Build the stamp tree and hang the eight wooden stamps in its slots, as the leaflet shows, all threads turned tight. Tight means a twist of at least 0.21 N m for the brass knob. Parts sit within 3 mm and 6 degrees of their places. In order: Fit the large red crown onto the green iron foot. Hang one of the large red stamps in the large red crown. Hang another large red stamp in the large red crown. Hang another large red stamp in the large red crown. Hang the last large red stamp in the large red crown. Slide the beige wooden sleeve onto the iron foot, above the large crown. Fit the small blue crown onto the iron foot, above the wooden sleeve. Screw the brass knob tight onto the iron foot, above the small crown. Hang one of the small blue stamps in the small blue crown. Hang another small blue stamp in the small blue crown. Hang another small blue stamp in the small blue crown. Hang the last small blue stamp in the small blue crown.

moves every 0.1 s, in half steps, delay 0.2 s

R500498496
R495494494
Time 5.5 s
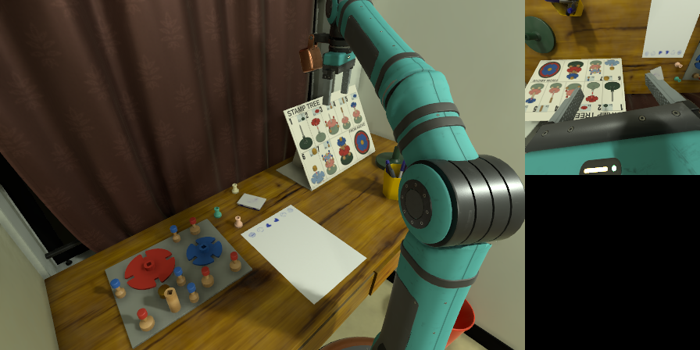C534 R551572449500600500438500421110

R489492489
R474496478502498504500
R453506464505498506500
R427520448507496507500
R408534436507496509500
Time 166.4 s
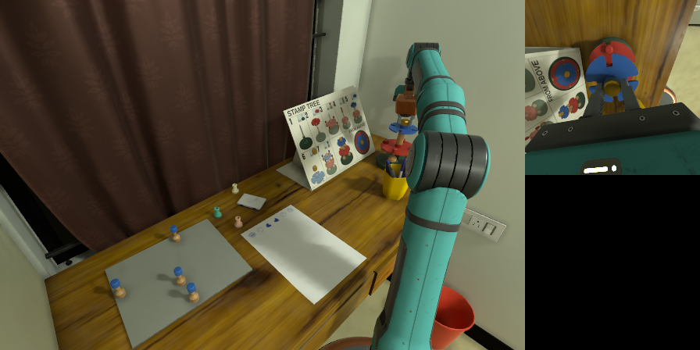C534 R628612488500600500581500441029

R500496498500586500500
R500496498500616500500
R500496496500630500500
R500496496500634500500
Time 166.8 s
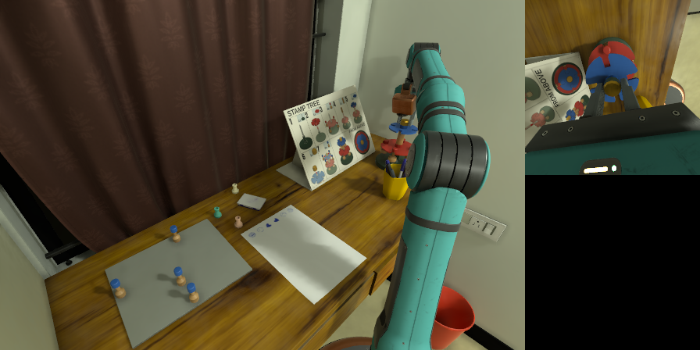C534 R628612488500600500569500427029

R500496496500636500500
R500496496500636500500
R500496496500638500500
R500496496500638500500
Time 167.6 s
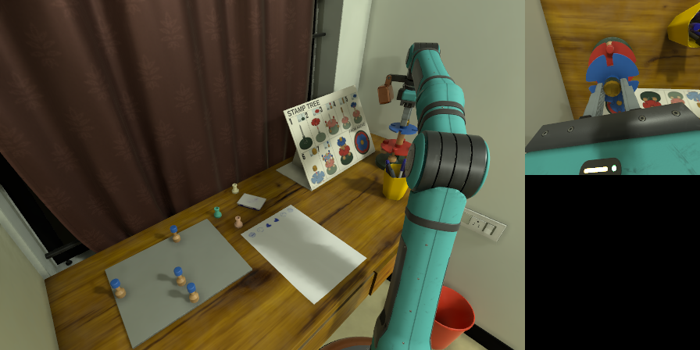C534 R628612488500600500435500424029

R499496494500544500500
R499496494500540500500
R499496494500540500500
R499496494500538500500
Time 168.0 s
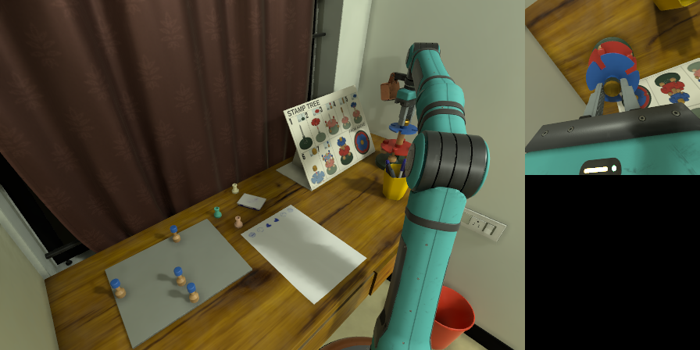C534 R628612488500600500411500455029

R499496494500538500500
R499496494500538500500
R499496494500540500500
R498496496500540500500
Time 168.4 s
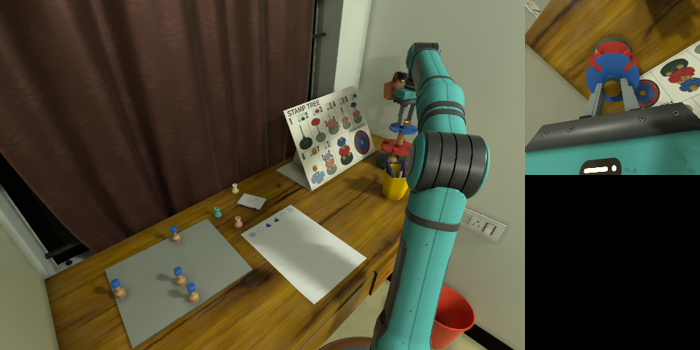C534 R629612488500600500403500475029

R498496496500538500500
R498496496500530500500
R500496496500522500500
R500496496500516502500
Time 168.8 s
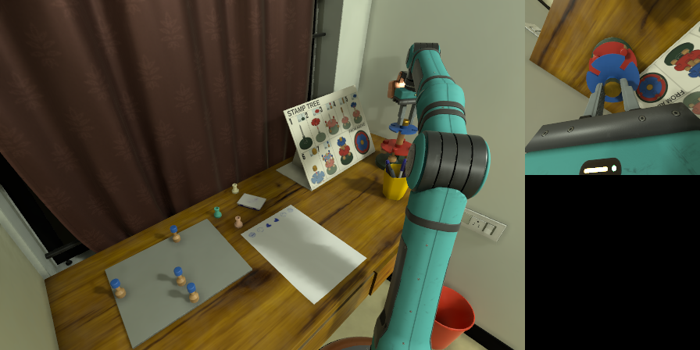C534 R629612488500600500400500493028

R500496496500514502500
R498496498500514500500
R498496498500514500500
R500498498500498500500
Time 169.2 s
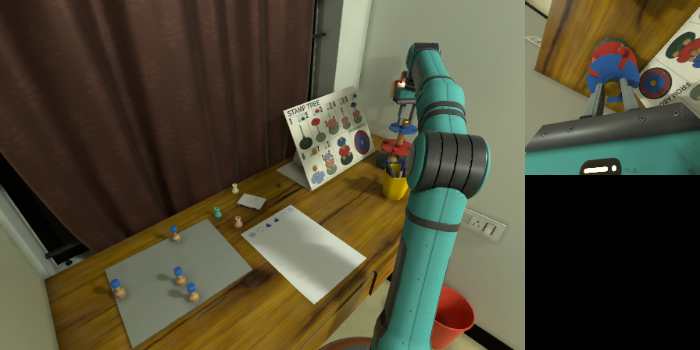C534 R629612488500600500400500504028

hold
hold
hold
hold
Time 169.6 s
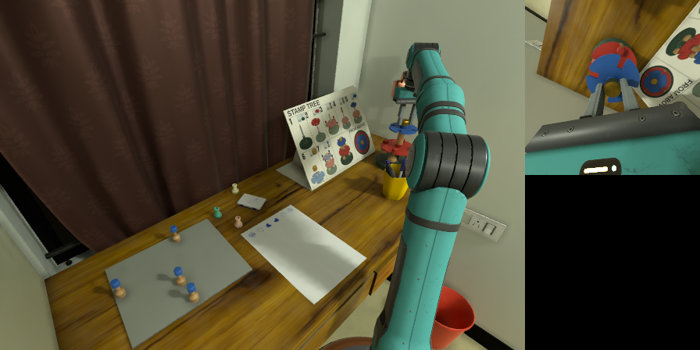C534 R629612488500600500400500507028

R500498496500504500500
R500498496500512500500
R500498496500514500500
hold
